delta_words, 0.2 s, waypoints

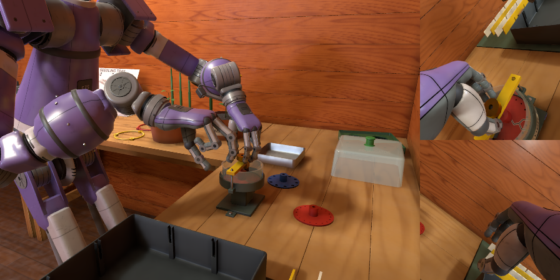R 13 223 584, 45 88 -14, 84 -47 -27, 39, tips 15 20 124, 24 74 125, 6 74 126, -10 40 66. L 83 292 796, 0 100 1, -51 -1 86, 37, tips 15 -20 124, 24 -72 125, 7 -73 125, -10 -41 62. Base. Camera 434, 0 30 95, 100 1 0

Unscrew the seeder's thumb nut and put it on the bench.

R down 1 near 1 open 1t500500500i500500500m500500500r500500500 L right 1 up 1 cw 27 open 1t500500500i500500500m500500500r500501503 B500500500
